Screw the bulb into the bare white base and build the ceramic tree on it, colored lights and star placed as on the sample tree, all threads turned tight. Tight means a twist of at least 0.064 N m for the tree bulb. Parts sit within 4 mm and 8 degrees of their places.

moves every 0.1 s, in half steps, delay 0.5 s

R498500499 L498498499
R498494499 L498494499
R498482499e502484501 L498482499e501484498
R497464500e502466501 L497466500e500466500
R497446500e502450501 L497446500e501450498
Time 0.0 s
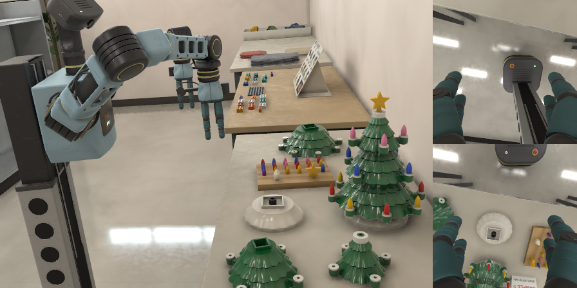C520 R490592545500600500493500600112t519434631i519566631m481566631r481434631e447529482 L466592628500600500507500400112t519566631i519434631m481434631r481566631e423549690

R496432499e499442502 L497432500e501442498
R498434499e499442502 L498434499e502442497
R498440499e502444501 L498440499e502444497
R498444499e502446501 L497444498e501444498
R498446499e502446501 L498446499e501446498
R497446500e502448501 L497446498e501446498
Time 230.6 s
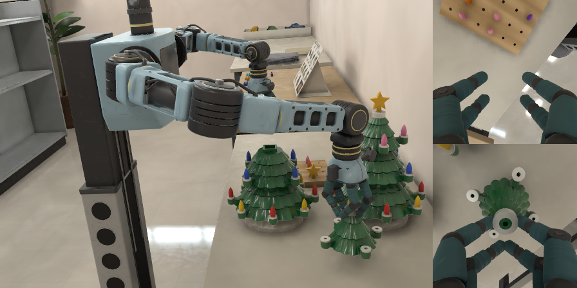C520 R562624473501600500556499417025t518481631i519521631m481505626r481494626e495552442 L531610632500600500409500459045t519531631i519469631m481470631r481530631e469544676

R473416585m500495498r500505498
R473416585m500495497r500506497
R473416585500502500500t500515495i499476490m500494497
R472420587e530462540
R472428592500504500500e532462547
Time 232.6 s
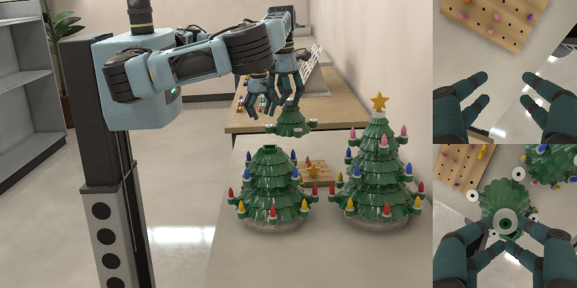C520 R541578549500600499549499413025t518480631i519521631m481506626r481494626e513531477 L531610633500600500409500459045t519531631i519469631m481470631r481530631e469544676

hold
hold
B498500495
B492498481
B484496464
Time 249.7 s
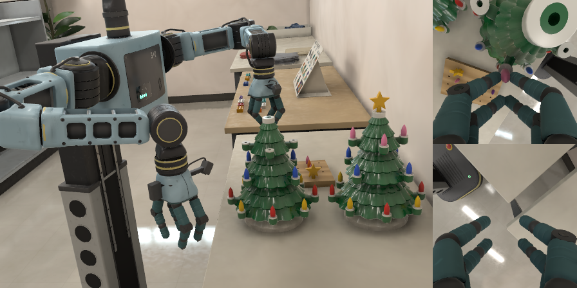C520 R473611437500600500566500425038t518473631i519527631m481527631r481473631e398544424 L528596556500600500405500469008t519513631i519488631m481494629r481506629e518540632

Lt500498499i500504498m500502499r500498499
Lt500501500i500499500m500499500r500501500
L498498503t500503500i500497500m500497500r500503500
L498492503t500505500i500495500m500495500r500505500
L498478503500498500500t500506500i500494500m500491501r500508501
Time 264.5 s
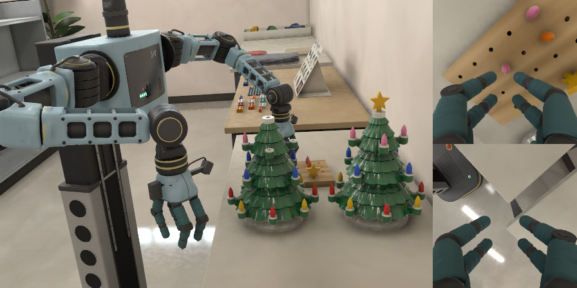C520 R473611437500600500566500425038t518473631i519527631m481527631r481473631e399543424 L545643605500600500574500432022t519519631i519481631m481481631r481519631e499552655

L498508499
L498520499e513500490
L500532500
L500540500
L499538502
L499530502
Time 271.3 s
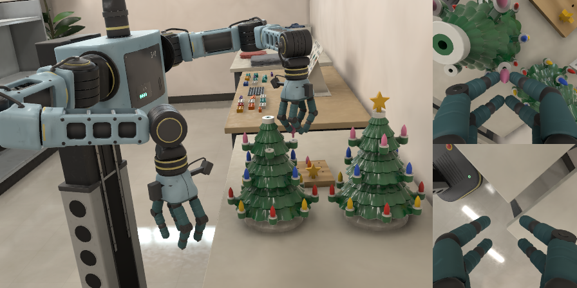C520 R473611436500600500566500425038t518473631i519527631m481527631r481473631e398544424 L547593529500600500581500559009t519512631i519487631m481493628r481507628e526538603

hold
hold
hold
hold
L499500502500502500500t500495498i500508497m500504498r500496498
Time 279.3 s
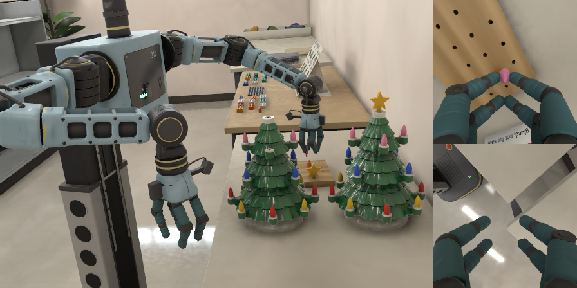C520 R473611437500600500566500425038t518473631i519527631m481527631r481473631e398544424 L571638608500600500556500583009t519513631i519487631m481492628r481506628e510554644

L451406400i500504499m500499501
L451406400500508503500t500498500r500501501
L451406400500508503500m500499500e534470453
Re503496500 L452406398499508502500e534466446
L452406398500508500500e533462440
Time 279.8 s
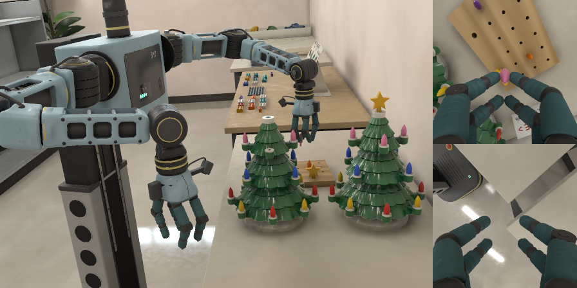C520 R473611437500600500566500425038t518473631i519527631m481527631r481473631e399544424 L562620589501600500561500580010t519513631i519487631m481491629r481507629e510548644

L452408398500508500500
L451406400499508502500
L451406400499508502500
L451406400499508502500
L451408400500508500500
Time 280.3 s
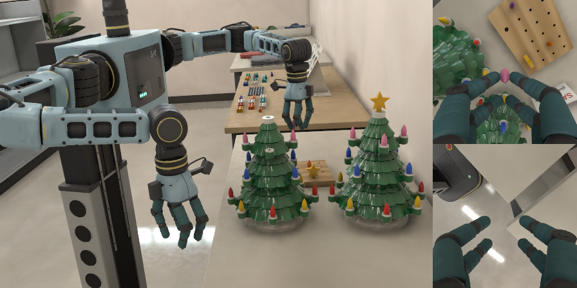C520 R473611437500600500566500425038t518473631i519527631m481527631r481473631e399543424 L553602569500600500564500577010t519513631i519486631m481490630r481509630e516543637

L451410400500508500500
L449418396500508500500
L447432394499508502500
L451470400
L457514412497506500500
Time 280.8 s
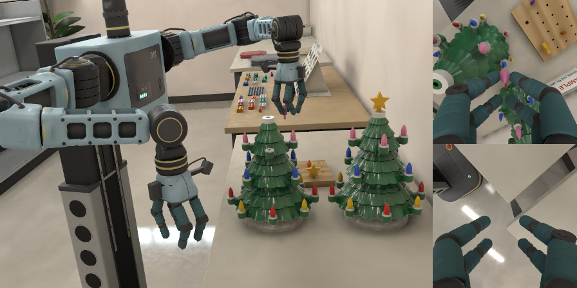C520 R473611437500600500566500425038t518473631i519527631m481527631r481473631e398544424 L544583548500600500568500573010t519513631i519486631m481489630r481509630e522535623

L463564429498506499500
L471598445
L479606459498504499500
L483596469
L487570480497502500500
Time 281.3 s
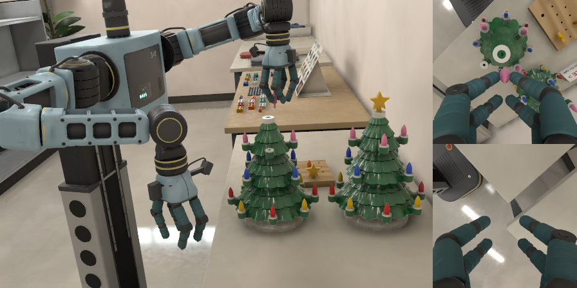C520 R473611436500600500566500425038t518473631i519527631m481527631r481473631e398544424 L535571527500600501572500570010t519513631i519486631m481489630r481509630e524528604

L491546488
hold
L497510500
hold
hold
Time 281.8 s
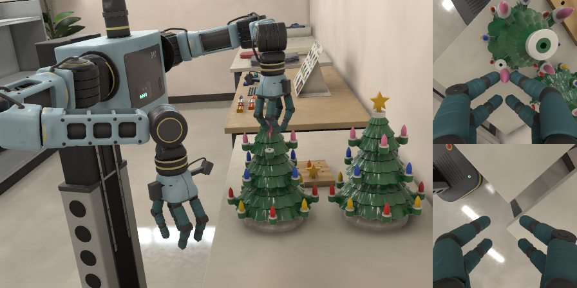C520 R473611437500600500566500425038t518473631i519527631m481527631r481473631e398544424 L530588516500600501574499567010t519513631i519486631m481489630r481509630e525534593

hold
hold
hold
L499500504
hold
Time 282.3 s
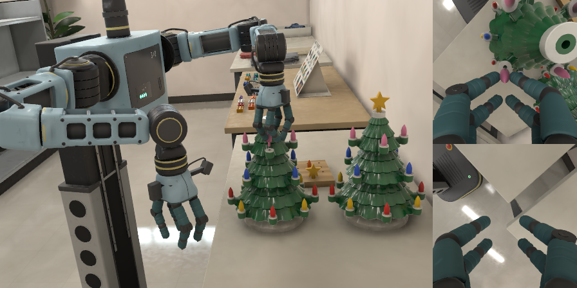C520 R473611437500600500566500425038t518473631i519527631m481527631r481473631e398544424 L529592515500600500574500567010t519513631i519486631m481489630r481509630e525537592

hold
L499504504t500494498i500508497m500504499r500496498
L499510504t500491496i500513495m500509496r500491496
L499516504t500490495i500515493m500510495r500490495
L500518503t500490496i500516493m500509496r500491496
L500520503
L500520503
L499518504
L498516503
hold
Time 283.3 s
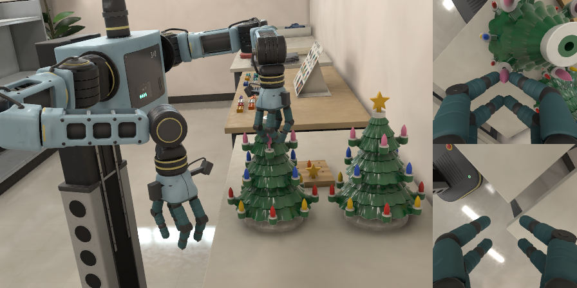C520 R473611436500600500566500425038t518473631i519527631m481527631r481473631e398544424 L529594515500600500574500567008t519511630i519487631m481493628r481505628e525538592

hold
hold
hold
L500500503500502500500t500495498i500508497m500504498r500496498
Lt500499500i500499500m500499500r500500499
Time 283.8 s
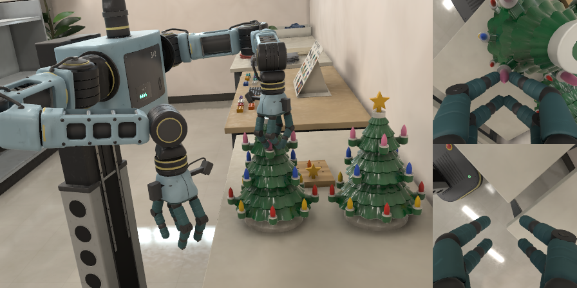C520 R473611436500600500566500425038t518473631i519527631m481527631r481473631e398544424 L530598515500600500574500567008t519512631i519487631m481493629r481505628e525539592

Lt500502500i500498500m500498500r500502500
L498498503t500504500i500496500m500496500r500504500
L498490503t500509500i500493500m500492501r500511501
L499478504t500508500i500493500m500491502r500512502
L503454512498508499500t500505500i500496500m500492502r500510502
L509430522500520500500i500499500m500494501r500507501
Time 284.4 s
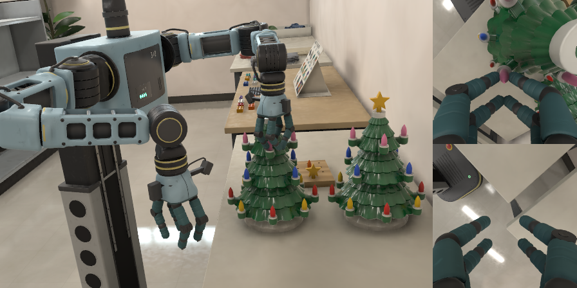C520 R473611437500600500566500425038t518473631i519527631m481527631r481473631e398544424 L530598515500600500574500567010t519512631i519486631m481492629r481505628e525540592

L518406539500542500500r500504501
L527396556500560500500
L536408575500580500500
L541432592501596498500
L548466605501608498500
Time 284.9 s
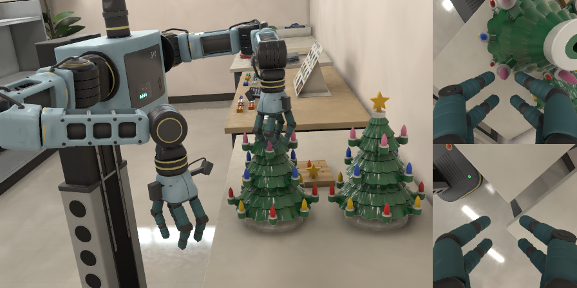C520 R473611436500600500566500425038t518473631i519527631m481527631r481473631e398544424 L530595516500600500575500566026t519521631i519478631m481483630r481517630e525538593

L548498612503614500500m500499500e491506594
L547538609503608500500
L542572600503598500500
L538598592503588500500
L536610588500584500500
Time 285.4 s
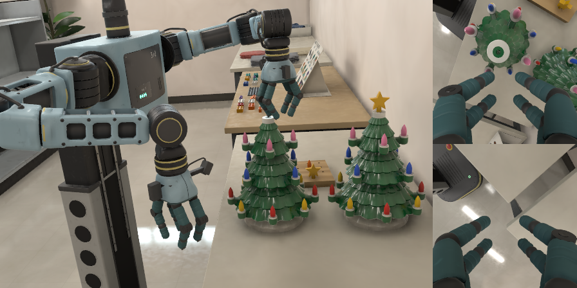C520 R473611436500600500566500425038t518473631i519527631m481527631r481473631e398544424 L535578527500600499595500530026t519521631i519479631m481480631r481520631e525532603

L536618588500582500500
L536620588500580500500
L538620589501580498500
L539620590501580498500
L539620590500580497500
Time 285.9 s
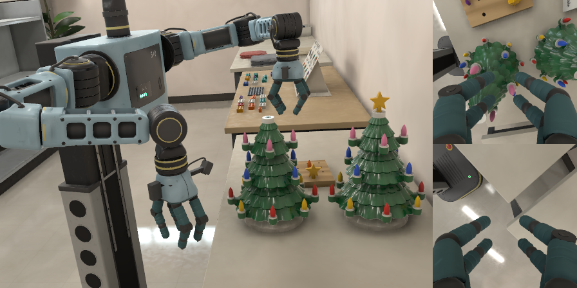C520 R473611437500600500566500425038t518473631i519527631m481527631r481473631e398544424 L545585547500600500592500461026t519521631i519479631m481479631r481520631e523537620

L541620592500578497500
L541620592500578497500
L540616589500576497500
L536602575501564498500
L528582559501550498500
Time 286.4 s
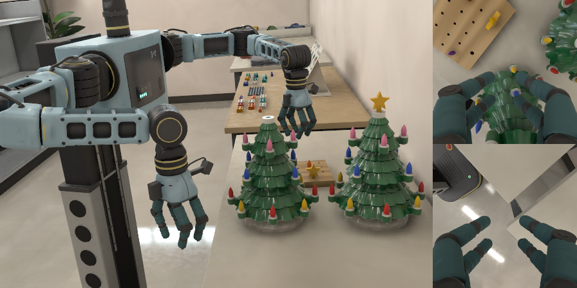C520 R473611437500600500566500425038t518473631i519527631m481527631r481473631e398544424 L552609564499600500557500418026t519521631i519479631m481479631r481520631e518546632

L518552536500532497500
hold
hold
hold
L499500502500500500500
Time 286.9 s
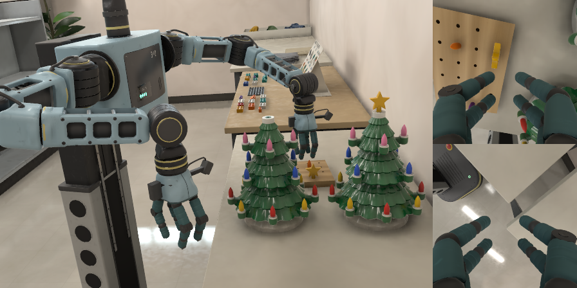C520 R473611437500600500566500425038t518473631i519527631m481527631r481473631e398544424 L560632581499600500509500400026t519521631i519479631m481479631r481520631e515554637

hold
hold
L497506500
L496514499
L497526500
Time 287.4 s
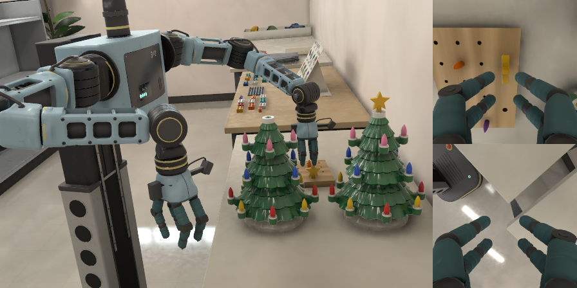C520 R473611437500600500566500425038t518473631i519527631m481527631r481473631e398544424 L563639585500600500495500400026t519521631i519479631m481479631r481520631e514556638

L497534500
L499540502e507510485
L497540500
L499534502
L497524500
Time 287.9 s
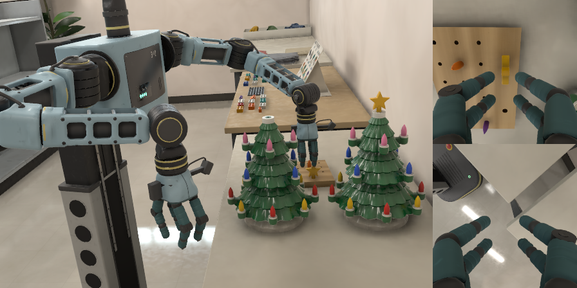C520 R473611437500600500566500425038t518473631i519527631m481527631r481473631e398544424 L563640585500600500495500400026t519521631i519479631m481479631r481520631e514556637

L499514502
hold
hold
hold
hold
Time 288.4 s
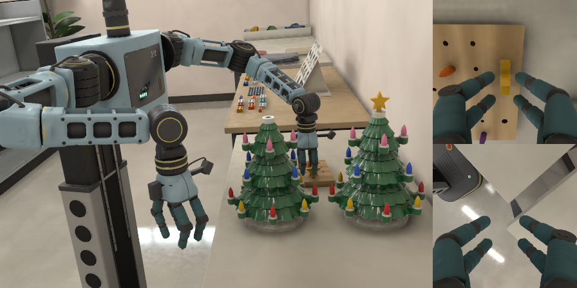C520 R473611437500600500566500425038t518473631i519527631m481527631r481473631e398544424 L563648585500600500495500400026t519521631i519479631m481479631r481520631e515558635

hold
hold
L498500499
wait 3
Lt500495500i500506500m500505500r500495500
L497498500500502500500t500497500i500502500m500502500r500498500
Lt500495499i500509498m500508498r500492498
L499498502500500500500t500496500i500505500m500504500r500495500
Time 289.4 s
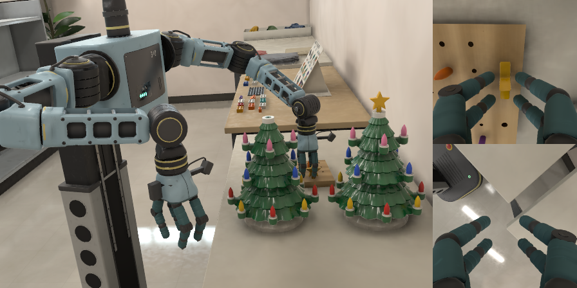C520 R473611437500600500566500425038t518473631i519527631m481527631r481473631e399544424 L563649585500600500495500400026t519521631i519479631m481479631r481520631e515559634

L499498502t500496500
L499498502500500500500t500497501i500503501m500502501r500497501
Lt500496501i500504501m500503501r500496501
L497498500500500500500t500496500i500503500m500504500
L497488500t500498499m500501500r500499499
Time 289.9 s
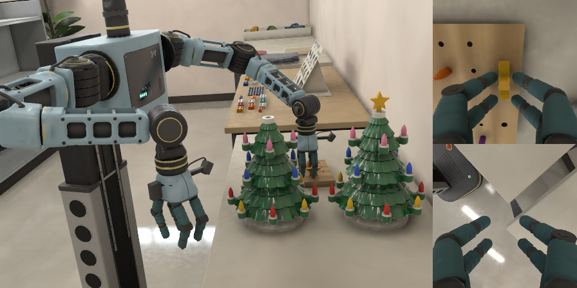C520 R473611437500600500566500425038t518473631i519527631m481527631r481473631e399544424 L563649585500600500494500400016t519517630i519484631m481483630r481516630e515559634

L499478502500498500500t500494497i500510495m500507497r500493496
L499462502t500491495i500517492m500512494r500487493
L497450500t500488495i500519491m500515493r500485493
L490440493t500488495i500519491m500512494r500488494
L483430482
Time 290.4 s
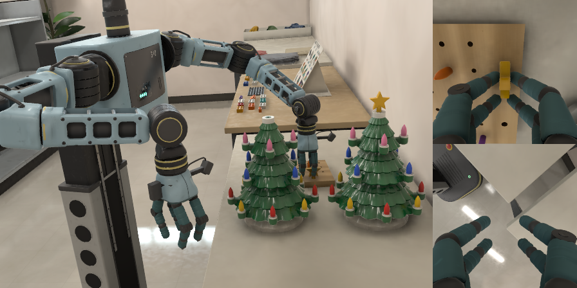C520 R473611437500600500566500425038t518473631i519527631m481527631r481473631e399544424 L562649585500600500495500400009t519512632i519487632m481488631r481511631e515559634

L471418468500502500500i500519490
L461404455
L453394446
L448388440500502500500
L447386437
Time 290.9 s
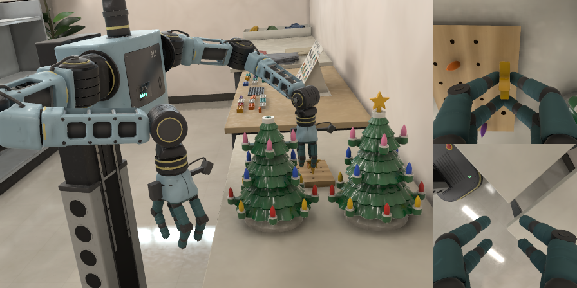C520 R473611437500600500566500425038t518473631i519527631m481527631r481473631e399544424 L562641584500600500495500400006t519511630i519489631m481493628r481504628e515556636

L446386436500504503500e516464479
L446386436500504503500e518460476
L445386437
L445386437
L445386437502502501500
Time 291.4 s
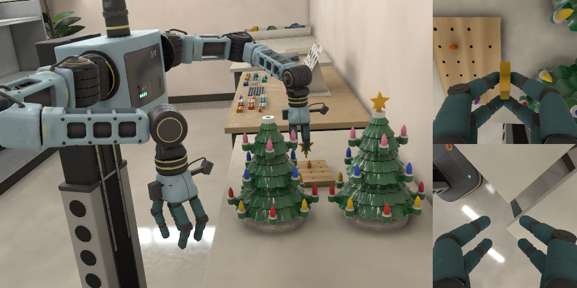C520 R473611437500600500566500425038t518473631i519527631m481527631r481473631e399544424 L554621575501600500494500400006t519511630i519489631m481493628r481504628e514550639

L444388435
L441392432502504501500
L441394429
L439396428
L439404428499502502500
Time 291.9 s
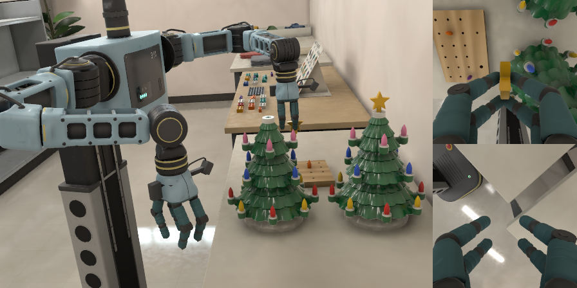C520 R473611437500600500566500425038t518473631i519527631m481527631r481473631e398544424 L544599562501600500493500400006t519511630i519489631m481493628r481504628e517543635

L438420430499502502500
L443456436e510468437
L451492445499502502500
L465512463
L479518479
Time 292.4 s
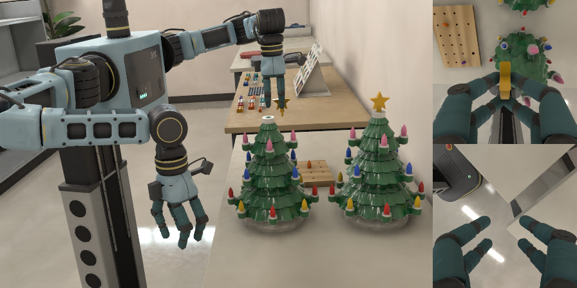C520 R473611437500600500566500425038t518473631i519527631m481527631r481473631e398544424 L533578548501600501491501400006t519511630i519489631m481493628r481504628e521535624

hold
hold
hold
hold
L498508503
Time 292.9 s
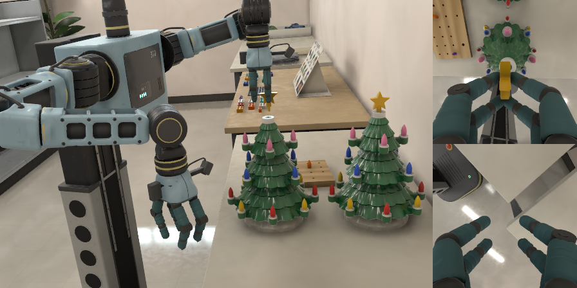C520 R473611436500600500566500425038t518473631i519527631m481527631r481473631e399544424 L524572536500600500490500401006t519511630i519489631m481493628r481504628e524529612

L498516503
L499522504
L499524504
L499522504
L499520502
hold
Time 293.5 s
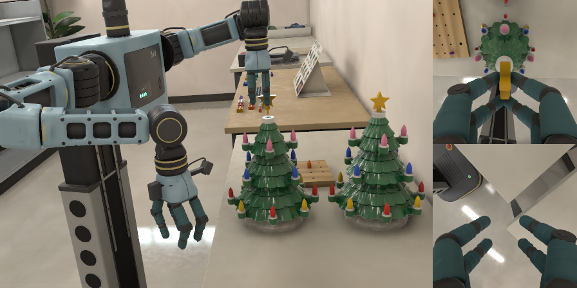C520 R473611437500600500566500425038t518473631i519527631m481527631r481473631e398544424 L523573535500600500490500401006t519511630i519489631m481493628r481504628e524530611

hold
L498502503
hold
hold
hold
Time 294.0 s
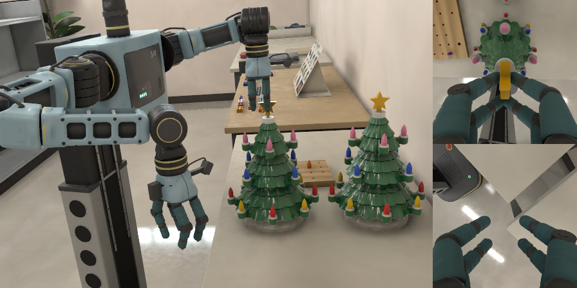C520 R473611437500600500566500425038t518473631i519527631m481527631r481473631e399544424 L523578535500600500490500401006t519511630i519489631m481493628r481504628e524532612

hold
hold
L499500504
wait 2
L499500504500502500500t500491497i500515494m500509496r500492496
Lt500497499i500505498m500503499r500497499
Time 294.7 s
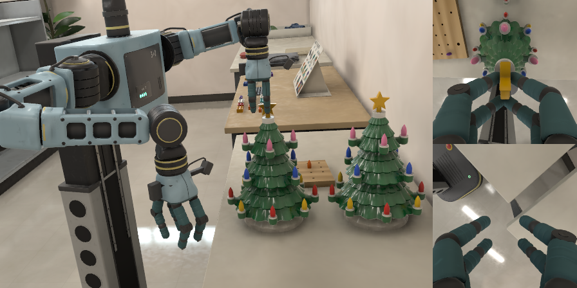C520 R473611437500600500566500425038t518473631i519527631m481527631r481473631e399544424 L523579535500600500490500401006t519511630i519489631m481493628r481504628e524532612

Lt500501500i500499500m500499500r500501500
Lt500503500i500497500m500497500r500503500
Lt500505500i500495500m500495500r500505500
L499498502t500513500i500487500m500487501r500515502
L499490502t500511500m500487502r500516502
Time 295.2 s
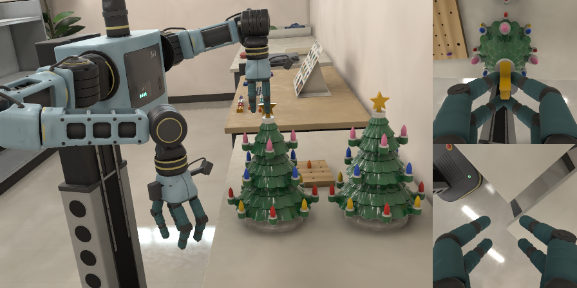C520 R473611436500600500566500425038t518473631i519527631m481527631r481473631e398544424 L523579536500600500489500401006t519512631i519489631m481493628r481505628e524532612

L498476503t500507500i500492500m500489502r500513502
L498454503m500493501r500508501
L498434506
L504418521
L511414539
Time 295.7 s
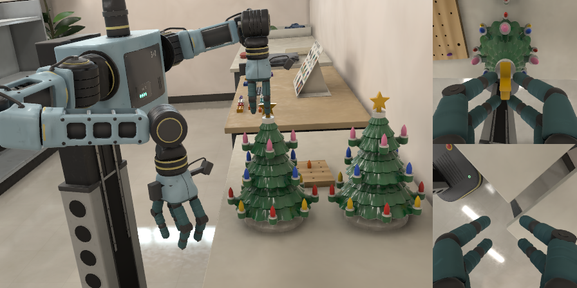C520 R473611437500600500566500425038t518473631i519527631m481527631r481473631e399544424 L523579536500600500489500401025t519521631i519480631m481484629r481514629e524532612

L523438568
L531472594
L538504612
L540524622
L542536623
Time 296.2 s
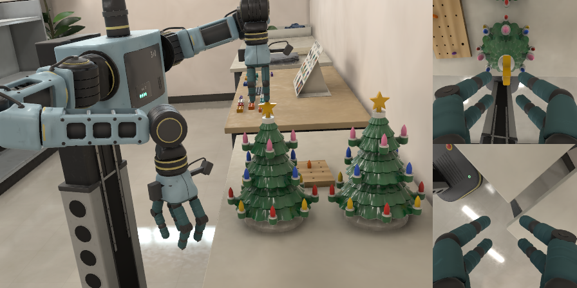C520 R473611436500600500566500425038t518473631i519527631m481527631r481473631e398544424 L523568537500600500489500401034t519525631i519475631m481475631r481524631e524529612

L541544624e451532604
L540548622e447528593
L538548615
L532544597
L524538574
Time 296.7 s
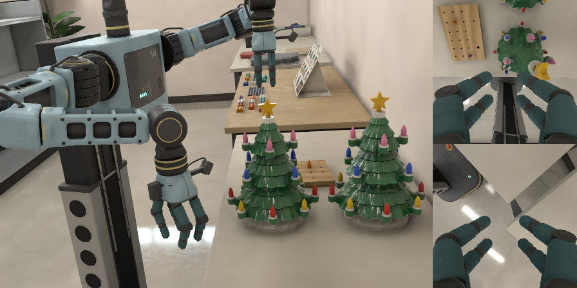C520 R473611437500600500566500425038t518473631i519527631m481527631r481473631e398544424 L530564556500600499489499401034t519525631i519475631m481475631r481524631e520530627

L513526545
L505514524
L500506510
hold
L499500502
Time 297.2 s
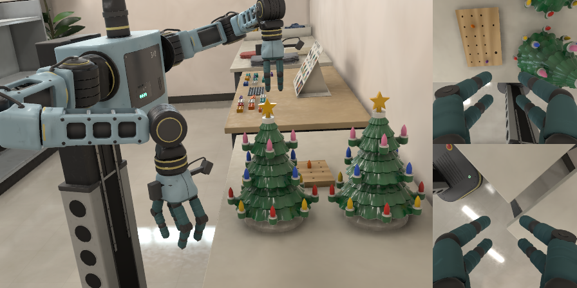C520 R473611437500600500566500425038t518473631i519527631m481527631r481473631e398544424 L538573578500600499489499401034t519525631i519475631m481475631r481524631e509536645

hold
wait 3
L498498499
hold
hold
hold
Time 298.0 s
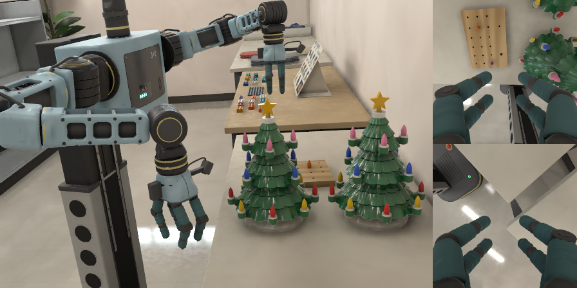C520 R473611437500600500566500425038t518473631i519527631m481527631r481473631e399544424 L539576582500600500489500401034t519525631i519475631m481475631r481524631e506538649

hold
hold
hold
hold
hold
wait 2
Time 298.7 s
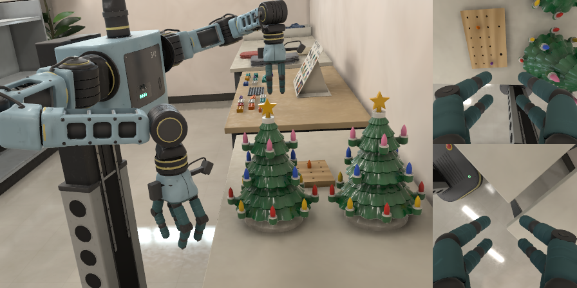C520 R473611437500600500566500425038t518473631i519527631m481527631r481473631e399544424 L539576581500600500489500401034t519525631i519475631m481475631r481524631e506537649

hold
hold
hold
hold
hold
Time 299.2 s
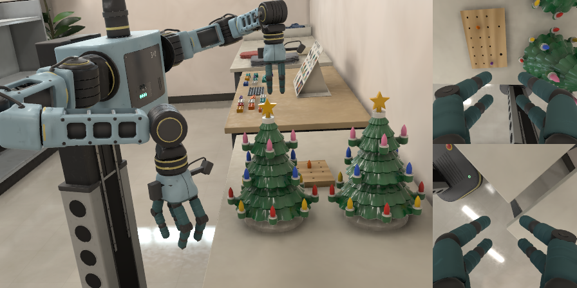C520 R473611437500600500566500425038t518473631i519527631m481527631r481473631e399544424 L539576581500600500489500401034t519525631i519475631m481475631r481524631e506537649

done
